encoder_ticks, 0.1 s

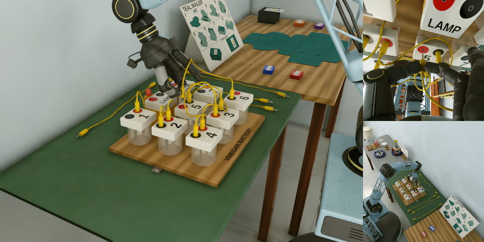R joints 2 26 6 93 -4 91 88, 604 14 147, -50 -6 -87, 13 -99 0, 5, tips 0 -16 158, 30 97 176, 0 12 161, -30 95 176. Torso joints 265. Base. Camera 215 894 598, 35 -80 -50, -92 -40 0
2069,2346,2117,3107,2003,3081,3049,5,0,-16,158,30,97,176,0,12,161,-30,95,176,265,0,0,2048

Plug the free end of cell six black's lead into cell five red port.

2062,2358,2114,3109,1995,3083,3058,0,0,-7,153,30,97,176,0,-2,153,-30,94,176,265,0,0,2048
